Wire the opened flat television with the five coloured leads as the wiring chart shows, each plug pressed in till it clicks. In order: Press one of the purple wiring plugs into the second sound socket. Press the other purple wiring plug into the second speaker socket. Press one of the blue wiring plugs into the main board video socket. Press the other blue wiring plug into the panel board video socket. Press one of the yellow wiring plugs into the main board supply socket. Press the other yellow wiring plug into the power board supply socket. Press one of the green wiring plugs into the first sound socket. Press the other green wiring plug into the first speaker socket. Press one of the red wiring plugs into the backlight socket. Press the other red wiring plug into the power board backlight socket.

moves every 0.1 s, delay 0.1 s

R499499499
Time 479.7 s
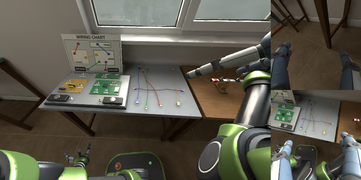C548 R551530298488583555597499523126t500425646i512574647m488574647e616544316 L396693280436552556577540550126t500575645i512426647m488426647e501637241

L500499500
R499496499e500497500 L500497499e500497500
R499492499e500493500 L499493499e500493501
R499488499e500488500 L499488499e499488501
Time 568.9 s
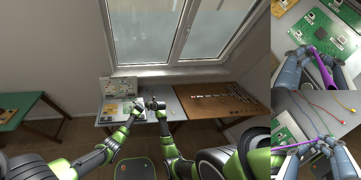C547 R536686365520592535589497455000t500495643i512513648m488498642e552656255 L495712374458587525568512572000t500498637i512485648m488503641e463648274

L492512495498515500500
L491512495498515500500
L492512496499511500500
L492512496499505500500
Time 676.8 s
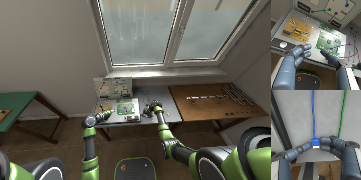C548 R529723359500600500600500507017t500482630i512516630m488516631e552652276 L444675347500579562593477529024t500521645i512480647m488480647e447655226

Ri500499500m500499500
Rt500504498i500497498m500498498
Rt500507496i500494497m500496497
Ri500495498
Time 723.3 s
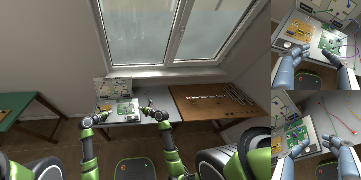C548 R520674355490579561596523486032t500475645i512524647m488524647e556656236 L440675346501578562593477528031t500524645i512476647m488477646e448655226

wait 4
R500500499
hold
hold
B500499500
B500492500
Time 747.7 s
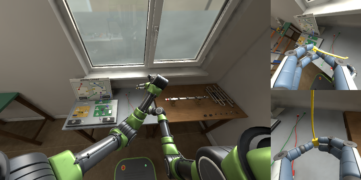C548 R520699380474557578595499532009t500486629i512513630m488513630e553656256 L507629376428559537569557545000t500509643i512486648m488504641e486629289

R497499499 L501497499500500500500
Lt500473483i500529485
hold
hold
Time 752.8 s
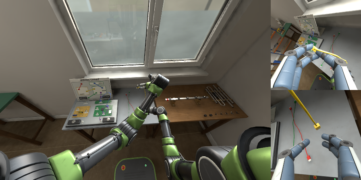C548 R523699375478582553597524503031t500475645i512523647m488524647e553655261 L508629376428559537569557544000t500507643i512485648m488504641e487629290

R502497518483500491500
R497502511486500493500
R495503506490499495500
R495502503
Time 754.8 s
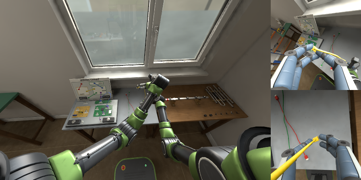C548 R523699381486593533599514504021t500480646i512519647m488518646e552652276 L508629376428559537569557545000t500507643i512485648m488504641e487629290

hold
hold
Rt500505500i500494500m500495500
hold
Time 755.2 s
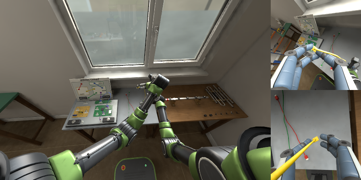C548 R523699381485593533599514504022t500479645i512519647m488519646e552652276 L508629376428559537569557545000t500507643i512485648m488504641e487629290

Rt500505500i500494500
Rt500505500i500494500m500495500
Rt500505500i500494500m500495500
Rt500501500i500499499m500495500
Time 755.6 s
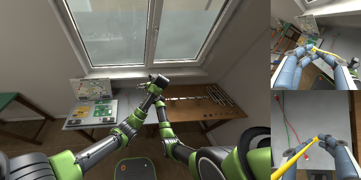C548 R523699381485593533599514504011t500485646i512513647m488514646e552652276 L508629376428559537569557545000t500507643i512485648m488504641e487629290

Rt500499500m500495500
Rm500495500
Rm500495500
Rt500511496i500493498m500495498
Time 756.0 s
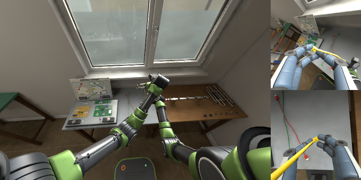C548 R523699381485593533599514504008t500485646i512513647m488507647e552652276 L508629376428559537569557545000t500507643i512485648m488504641e487629290

Rt500522489i500484494m500487493
Rt500530482i500476488m500481488
Ri500472485m500484489
Rt500523486i500469484m500487492
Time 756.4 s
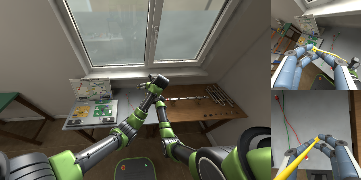C548 R523699381485593533599514504000t500492643i512515647m488498642e552652276 L508629376428559537569557545000t500507643i512485648m488504641e487629290

Rt500522488
Ri500468483
hold
hold
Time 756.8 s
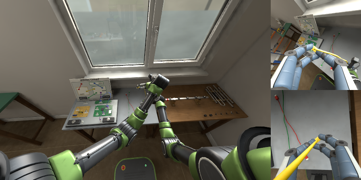C548 R523699381486593533599514504000t500492642i512515647m488497641e552652276 L508629376428559537569557545000t500507643i512485648m488504641e487629290

Rt500515493i500478491m500493496
Rt500504498i500495498m500498499
Rt500499500i500501500m500501500
Rt500498500i500502500m500502500
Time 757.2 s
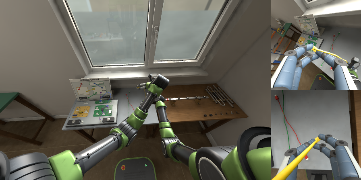C548 R523699381486593533599514504000t500492643i512516648m488497642e552652276 L508629376428559537569557545000t500507643i512485648m488504641e487629290

Rt500497500i500503500m500503500
Rt500495500i500504499m500507501
Rt500493501i500505499m500516503
Rt500493502i500502499m500516504
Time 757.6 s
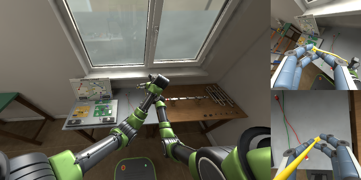C548 R523699381486593533599514504007t500487643i512520647m488503642e552652276 L508629376428559537569557545000t500507643i512485648m488504641e487629290

Rt500494502i500500499m500513503
Rm500508502
Ri500499500
R499500499t500499500
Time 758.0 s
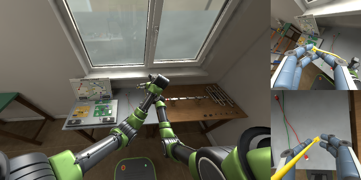C548 R523699381485593533599514504022t500480645i512521646m488518646e552652276 L508629376428559537569557545000t500507643i512485648m488504641e487629290

R499501499t500499500
hold
R499501499m500501500
hold
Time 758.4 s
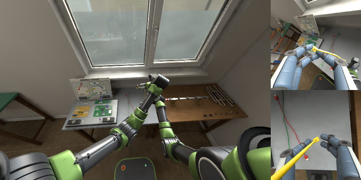C548 R523699381486593533599514504023t500479645i512520647m488519646e552652276 L508629376428559537569557545000t500507643i512485648m488504641e487629290

hold
hold
R499500498499500499500t500505500i500495500m500495500
R498500497
Ri500495500m500495500
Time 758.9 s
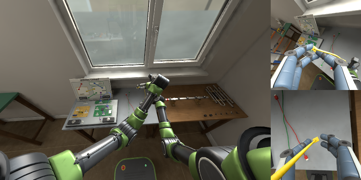C548 R523699381486593532599514504022t500480645i512519647m488519646e552652276 L508629376428559537569557545000t500507643i512485648m488504641e487629290

Rt500505500i500495500m500495500
Ri500495500m500495500
R499499499500501500500t500505500i500495500m500495500
Rt500499500i500499500m500495500
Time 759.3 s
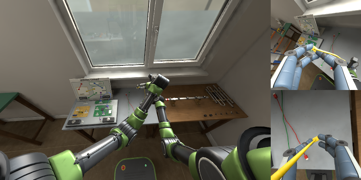C548 R522700380486594532599513504009t500486646i512514647m488512647e552652276 L508629376428559537569557545000t500507643i512485648m488504641e487629290

Rt500499500m500495500
Rm500495500
Rt500506498i500494498m500497499
Rt500518492i500485494m500489494
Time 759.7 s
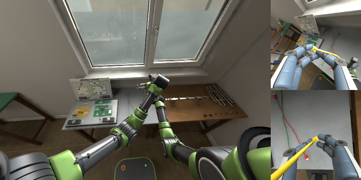C548 R522700380486594532599513503007t500485646i512513647m488506647e552652276 L508629376428559537569557545000t500507643i512485648m488504641e487629290

Rt500528484i500477489m500482489
Rt500528483i500473486m500481489
Rt500524485i500470484m500487492
Rt500522487i500469484
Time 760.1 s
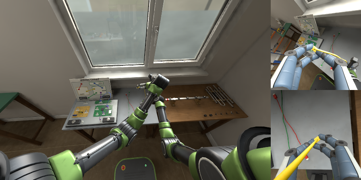C548 R522700380486594532599513503000t500492642i512515648m488497641e552652276 L508629376428559537569557545000t500507643i512485648m488504641e487629290

Rm500489494
hold
R499499498 L497500499
R497497497 L488503500500499498500
R494495496500501499500 L476507502499498495500
R489491494500501498500t500522488i500468483 L460512503499496492500
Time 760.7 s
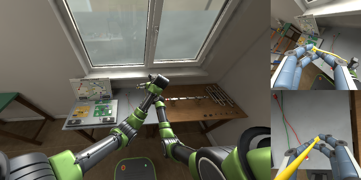C548 R522699380486594532599513503000t500492642i512515648m488496641e552652276 L506629376428559537569556545000t500507643i512485648m488504641e485630290

R485487493500502497500 L447516503499495489500
R482484491501503497500 L438519501499494488500
R482483491501503497500 L435519498499494487500
R481482490502504497500 L434518494500494486500
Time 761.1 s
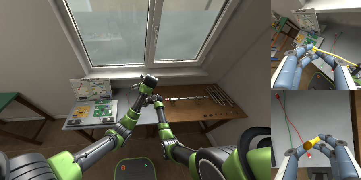C548 R519696378489594532599511501000t500492643i512514648m488496641e551652274 L493634377433566533573550547000t500507643i512485648m488504641e477634289

R481480490502504497500 L434517491501494486500
R479478489502504497500 L433516487501494486500
R478477489502504498500 L434515483502494486500
R476477488502505498500 L435515479502494486500
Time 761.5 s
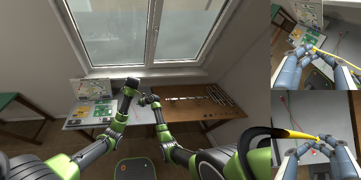C548 R513691376494594534600508497000t500492643i512514648m488496641e549653272 L474640375442576530576539552000t500507643i512485648m488504641e464642285

R475478486502506497500 L437516475503494486500
R472481482500506496500t500522488i500468482 L441521472502495486500
R468485479499507495500 L447528470500495486500
R462488477498508493500 L456539473499495487500
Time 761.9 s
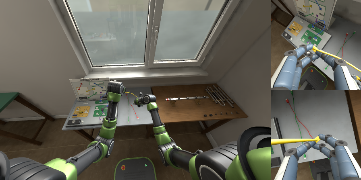C548 R506684372499593536600505492000t500492643i512514648m488496641e548654269 L454645369452583528578525558000t500507643i512485648m488504641e452648276

R456488478498510492500 L465548478499495488500
R454483484499510492500 L475552487500496489500
R454476491501509494500 L483551496501496491500
R461474497503507496500 L490544503501497494500
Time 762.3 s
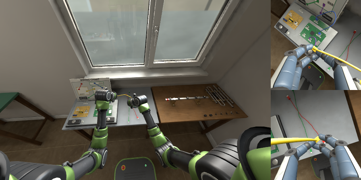C548 R494680366509594534598497482000t500492643i512514647m488496641e543653270 L442659362463589526578515561000t500507643i512485648m488504641e445653264

R469475500503505497500 L495535506501498496500
R481483501t500521488i500467481 L499522505
R491490500502502499500 L500511503
R497496500501501500500
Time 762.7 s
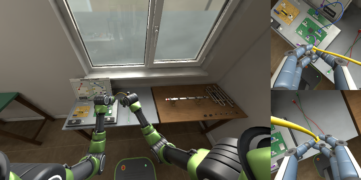C548 R483673365516592535597493475000t500492643i512514647m488496641e536651274 L440672363468591525577510563000t500507643i512485648m488504641e444654259

R500498499
hold
hold
hold
Rt500521490 L501499499
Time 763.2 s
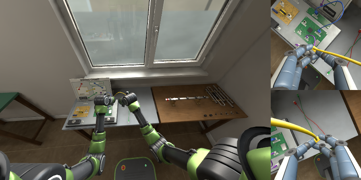C548 R482672365516592536596493475000t500492643i512514647m488496641e536651274 L440672363468591526577510563000t500507643i512485648m488504641e444654259

R502500499 L502499500
L503499500
hold
Rt500522488i500467481
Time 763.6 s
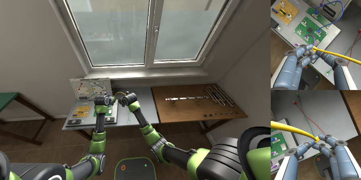C548 R483672365516592536597493475000t500491644i512514647m488496641e536651274 L440672364468591526577510563000t500507643i512485648m488504641e444654259

hold
hold
B500503500
B500511500
B500522500
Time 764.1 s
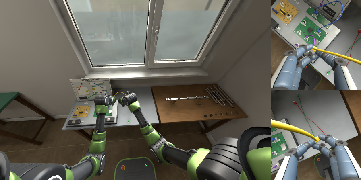C548 R482672365516592536597493475000t500491644i512514647m488496641e536651274 L440672364467591526577510563000t500507643i512485648m488504641e444654259

R497499499 B501534500
L495500498 B501545500
B501554500
B501560500
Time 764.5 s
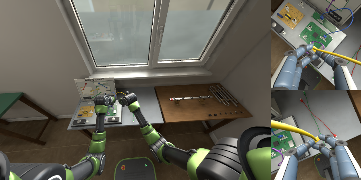C548 R482672365516592536597493475000t500491644i512514647m488496641e537651274 L439672364467591525577510563000t500507643i512485648m488504641e446654259

B501563499
B501565499
B501564500
B501562500
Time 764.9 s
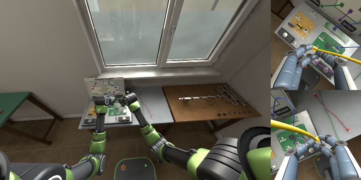C548 R483672365516592536597493475000t500491644i512514647m488496641e536651274 L440672364468591526577510563000t500507643i512485648m488504641e444654259

Ri500466480 B501556500
B501548500
B501538500
B500528500
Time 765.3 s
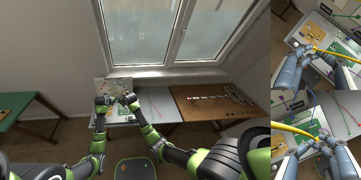C548 R484672365516592536596493475000t500491644i512514647m488496641e540651274 L441673364468591526577509563000t500507643i512485648m488504641e448654259

B500516500
hold
hold
hold
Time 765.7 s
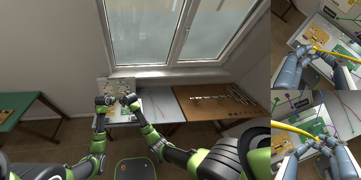C548 R483672365516592536596493475000t500491644i512514647m488496641e537651274 L441672364468591526577509563000t500507643i512485648m488504641e445654259

hold
hold
hold
hold
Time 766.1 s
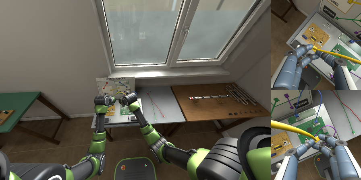C548 R483672365516592536596493475000t500491644i512514647m488496641e536651274 L440672364468591526577510563000t500507643i512485648m488504641e444654259

hold
hold
R501500496 L501511497
R501501492t500521489i500466479 L501524495
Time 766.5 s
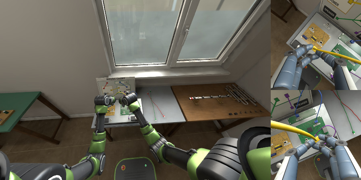C548 R483672365516592536596493475000t500491644i512514647m488496641e536651274 L440673364468591526577510563000t500507643i512485648m488504641e444654258

R501502489 L501542493
R501503488 L501554494
R501502494 L501559500
R501502500 L501557507
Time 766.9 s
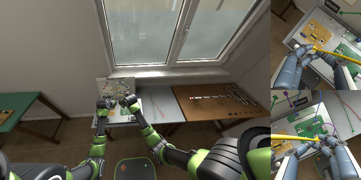C548 R483673363516592536596493475000t500491644i512513647m488495641e537651272 L440685362468591525577510563000t500507643i512485648m488504641e444655254

R500502507 L500547513
R500502511500501500500 L500536515
R500501509 L500522511
hold
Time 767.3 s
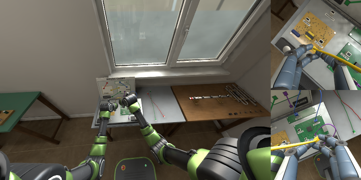C548 R483674365516592536596493474000t500491644i512513647m488495641e537651273 L440700366467591525577510563000t500507643i512485648m488504641e444655254

L500504501
hold
hold
hold
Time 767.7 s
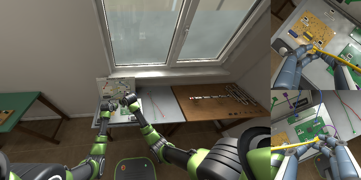C548 R483674366516592536596493474000t500491644i512513647m488495641e536651274 L440702367468591526577510563000t500507643i512485648m488504641e444655255

hold
L500502504
L500504509500501500500
L499508514500502500500
L499509516
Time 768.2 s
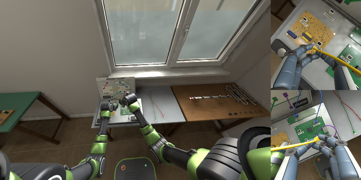C548 R483674366516592536596493474000t500491644i512513647m488495641e536651274 L440703369468591526577510563000t500507642i512485648m488504641e444655258

L499511514
L500510510
L501508505
L502506502
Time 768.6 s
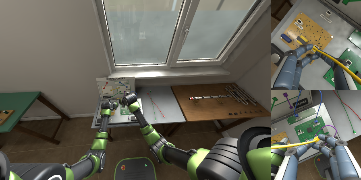C548 R483674365516592536596493474000t500491644i512513647m488495641e536651274 L440707373468591526578510562000t500507642i512485648m488504641e444654261

L502503502
L501502502
L499501502
L497501500
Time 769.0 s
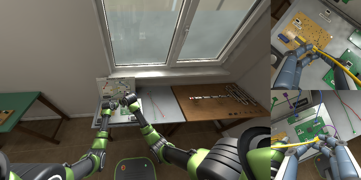C548 R483674366516592536596493474000t500491644i512513647m488495641e536651274 L440708374468591526578510562000t500507642i512485648m488504641e444654262

L496500498
Rt500521490i500465479 L497500496
L499500495
L501500495
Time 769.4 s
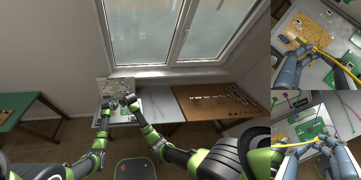C548 R483674365516592536596493474000t500490644i512513647m488495641e536651274 L439708374468591526578510562000t500507642i512485648m488504641e444654262

L503501496
L505501498
L505501500
L504501502t500476485
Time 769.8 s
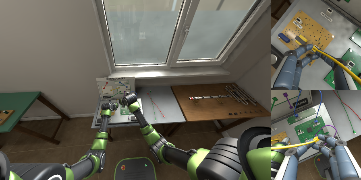C548 R483674366516592536596493474000t500490645i512513647m488495641e536651274 L440708373468591526578510562000t500507642i512485648m488504641e444654261

L502501503
L500501503
L498501502
L497502501
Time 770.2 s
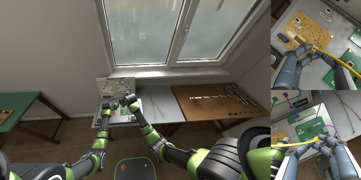C548 R483674366516592536596493474000t500490645i512513647m488495641e536651274 L440709374468591526578510562000t500507642i512484648m488504641e444654262

L497502499
L497502497
L498502496
L500502496
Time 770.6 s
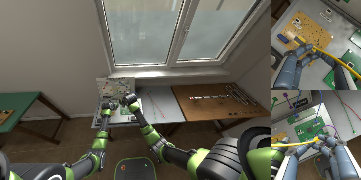C548 R483674366516592536596493474000t500490645i512513647m488495641e536651274 L439709374468591526578509562000t500506642i512484648m488504641e444654262

L501503497
L502503498
L502503499
L501503500
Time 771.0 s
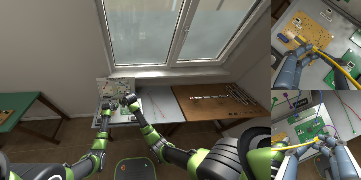C548 R483674366516592536596493474000t500490645i512513647m488495641e536651274 L440709374468591526578509562000t500506642i512484648m488504641e444654261

hold
L500503499
hold
hold
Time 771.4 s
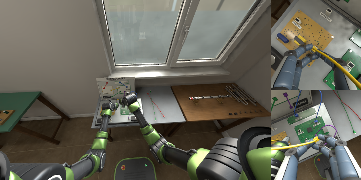C548 R483674366516592536596493474000t500490645i512513647m488495641e536651274 L440709374468591526578510562000t500506642i512484648m488504641e444654262

L500505498
L500506498500498499500
L500508498
L500509498
L500510498
L500510498499500500500t500478487i500532484
